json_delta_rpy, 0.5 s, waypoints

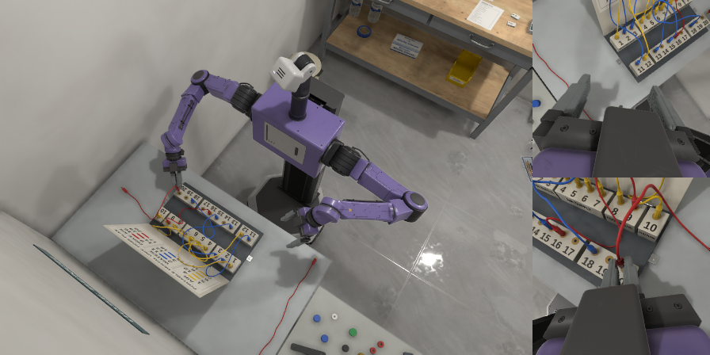R 479 -316 945, 55 47 -69, 65 -76 0, 11. L 418 223 1127, 47 -43 -77, -68 -73 -1, 94. Base. Camera 829 405 2477, -36 -25 -90, -59 81 1

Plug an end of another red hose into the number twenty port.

{"right": {"position": {"x": 0.3, "y": -0.8, "z": -6.8}, "rotation": {"roll": -0.2, "pitch": 0.1, "yaw": -0.1}, "grip": 0.00}, "left": {"position": {"x": -0.4, "y": 0.1, "z": 0.3}}}
